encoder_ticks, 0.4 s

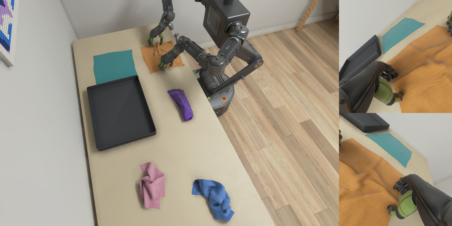R joints 98 43 -106 122 51 -71 89, 470 -123 795, 1 5 -100, 100 0 1, 50, tips 15 14 124, 21 78 125, 4 81 125, -13 76 122, -28 78 110. L joints 94 42 -100 121 50 -74 87, 470 111 795, 2 -4 -100, -100 3 -2, 47, tips 15 -17 124, 21 -77 125, 4 -80 125, -13 -76 122, -28 -78 109. Torso joints 260. Base. Camera 789 1081 1835, -17 -49 -85, -94 33 0
3166,2541,843,3434,2629,1240,3066,50,15,14,124,21,78,125,4,81,125,-13,76,122,-28,78,110,3113,2529,906,3428,2617,1207,3032,47,15,-17,124,21,-77,125,4,-80,125,-13,-76,122,-28,-78,109,260,0,0,2048

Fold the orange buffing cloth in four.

3161,2542,840,3438,2620,1240,3072,19,16,35,121,21,67,124,4,71,124,-13,70,122,-28,71,110,3108,2529,902,3432,2605,1207,3038,22,16,-32,123,21,-68,124,4,-74,125,-13,-70,122,-28,-72,109,260,0,0,2048
